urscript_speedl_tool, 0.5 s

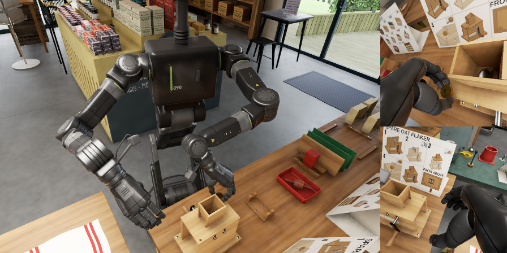R -89 612 411, 38 89 25, 55 0 -84, 67, tips 14 5 124, 21 88 126, 4 88 126, -13 88 122, -28 90 109. L 123 719 531, 0 100 0, -96 0 29, 22, tips 15 -27 125, 24 -64 125, 7 -64 126, -10 -41 66, -21 -40 59. Base. Camera 884, 2 61 79, 100 -3 0

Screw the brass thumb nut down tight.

speedl(in_tool([0.000, 0.000, 0.000, 0.00, 0.00, 0.00]), a=5) # right
rq_move(75) # right
set_thumb([0.000, 0.000, 0.000]) # right
set_index([0.000, 0.000, 0.000]) # right
set_middle([0.000, 0.000, 0.000]) # right
set_ring([0.000, 0.000, 0.000]) # right
set_little([0.000, 0.000, 0.000]) # right
speedl(in_tool([0.000, 0.000, 0.001, -0.02, 0.01, 0.19]), a=5) # left
rq_move(249) # left
set_thumb([0.007, -0.065, -0.028]) # left
set_index([-0.004, 0.030, -0.013]) # left
set_middle([-0.003, 0.030, -0.016]) # left
set_ring([0.000, 0.000, -0.010]) # left
set_little([-0.001, 0.000, -0.007]) # left
set_base([0.000, 0.000, 0.000])
